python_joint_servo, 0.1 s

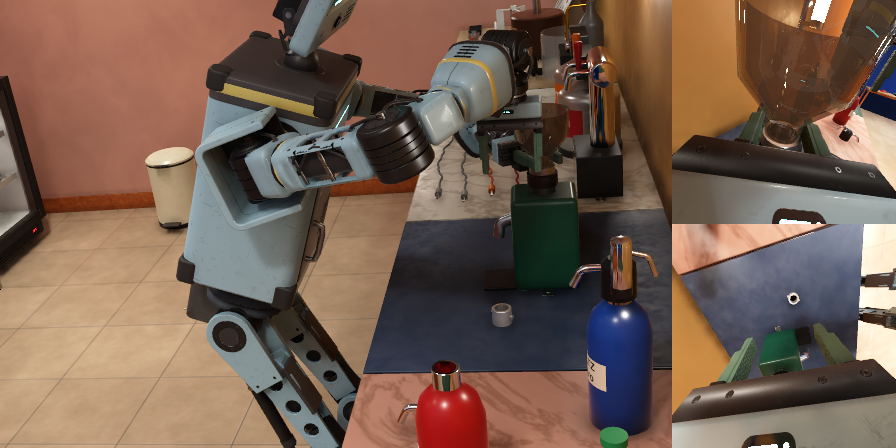R joints 126 37 -86 97 106 -102 154, 481 -182 325, -1 0 -100, -100 4 1, 80. L joints 81 40 -72 109 37 -7 32, 543 -8 268, 47 -88 -1, -88 -47 1, 44. Torso joints 460. Base. Camera 514 -1745 889, -21 90 -38, 98 17 -13
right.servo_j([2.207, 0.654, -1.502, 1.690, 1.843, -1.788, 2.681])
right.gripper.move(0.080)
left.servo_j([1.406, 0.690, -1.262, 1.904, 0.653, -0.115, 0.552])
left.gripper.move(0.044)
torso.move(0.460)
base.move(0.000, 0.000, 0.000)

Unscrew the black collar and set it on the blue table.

right.servo_j([2.208, 0.654, -1.502, 1.691, 1.844, -1.787, 2.690])
left.servo_j([1.424, 0.692, -1.260, 1.914, 0.664, -0.129, 0.559])
left.gripper.move(0.039)
